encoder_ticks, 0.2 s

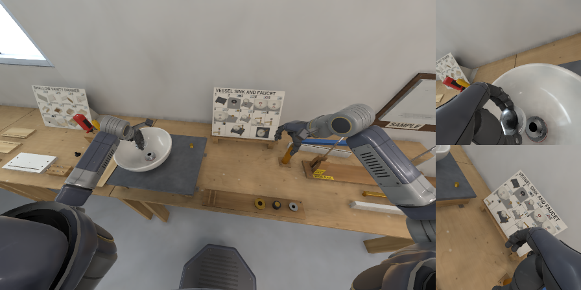R joints 57 69 -70 102 67 -76 8, 518 -207 1103, 0 0 -100, 88 48 0, 70, tips 15 4 125, 23 89 126, 6 89 125, -10 40 66, -21 39 60. L joints 70 54 -69 86 29 -74 38, 536 450 995, 0 -1 -100, -84 -54 1, 46, tips 14 -16 124, 24 -77 125, 6 -77 125, -10 -43 56, -22 -42 51. Torso joints 682. Base. Camera 111 11 1540, 65 8 -76, 13 -99 0
2702,2838,1252,3203,2813,1185,2139,70,15,4,125,23,89,126,6,89,125,-10,40,66,-21,39,60,2843,2659,1258,3027,2379,1202,2477,46,14,-16,124,24,-77,125,6,-77,125,-10,-43,56,-22,-42,51,682,0,0,2048

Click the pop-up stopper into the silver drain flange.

2702,2838,1252,3204,2813,1185,2139,70,15,4,125,23,89,126,6,89,125,-10,40,66,-21,39,60,2847,2660,1245,3010,2372,1224,2487,31,18,-52,114,22,-58,122,6,-58,120,-11,-42,56,-21,-42,51,682,0,0,2048
